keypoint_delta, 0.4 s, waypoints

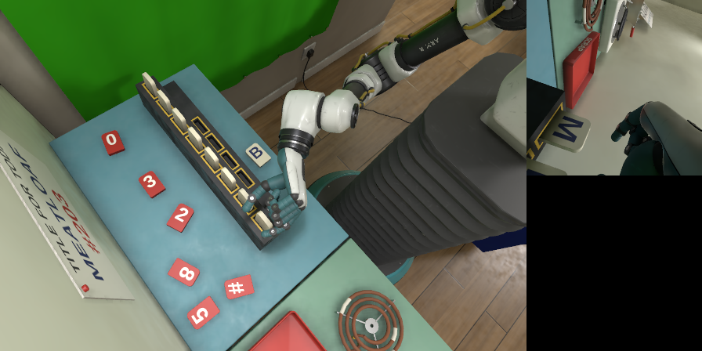R 54 569 145, -74 35 -57, 59 -8 -81, 28, tips 15 17 125, 15 76 126, 7 43 74, -10 41 65, -21 39 59. Base. Camera 738, 10 92 38, 99 -11 0

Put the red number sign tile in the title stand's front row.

R418499430539585546528576531t499501500i499500500m500500500r500500501l500500500 B500501500
